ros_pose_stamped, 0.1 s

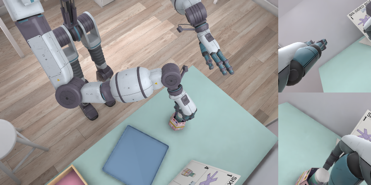R 720 80 931, 0 -1 -100, 100 -5 0, 19, tips 22 32 153, 23 85 155, 9 56 79. L 638 330 1026, 33 -4 -94, -93 13 -34, 35, tips 72 -128 92, 38 -177 119, 6 -190 126. Base. Camera 853 -400 1932, -31 35 -88, 68 73 6
right_pose: {position: {x: 0.7204, y: 0.0803, z: 0.9311}, orientation: {x: 0.725, y: 0.688, z: -0.003, w: 0.001}}
right_gripper: {position: 0.0187}
right_thumb: {thumb_x: 0.0218, thumb_y: 0.0316, thumb_z: 0.1532}
right_index: {index_x: 0.0226, index_y: 0.0854, index_z: 0.1547}
right_middle: {middle_x: 0.0087, middle_y: 0.0560, middle_z: 0.0786}
left_pose: {position: {x: 0.6384, y: 0.3298, z: 1.0264}, orientation: {x: -0.647, y: 0.743, z: -0.128, w: 0.112}}
left_gripper: {position: 0.0354}
left_thumb: {thumb_x: 0.0721, thumb_y: -0.1277, thumb_z: 0.0920}
left_index: {index_x: 0.0378, index_y: -0.1771, index_z: 0.1190}
left_middle: {middle_x: 0.0059, middle_y: -0.1900, middle_z: 0.1258}
base: {forward: 0.0000, left: 0.0000, turn_left: 0.000}

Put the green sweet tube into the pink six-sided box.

right_pose: {position: {x: 0.7201, y: 0.0809, z: 0.9224}, orientation: {x: 0.725, y: 0.688, z: -0.002, w: 0.001}}
right_gripper: {position: 0.0033}
right_thumb: {thumb_x: 0.0224, thumb_y: 0.0375, thumb_z: 0.1519}
right_index: {index_x: 0.0235, index_y: 0.0794, index_z: 0.1535}
right_middle: {middle_x: 0.0088, middle_y: 0.0561, middle_z: 0.0785}
left_pose: {position: {x: 0.6383, y: 0.3300, z: 1.0263}, orientation: {x: -0.647, y: 0.743, z: -0.128, w: 0.112}}
left_gripper: {position: 0.0352}
left_thumb: {thumb_x: 0.0720, thumb_y: -0.1277, thumb_z: 0.0921}
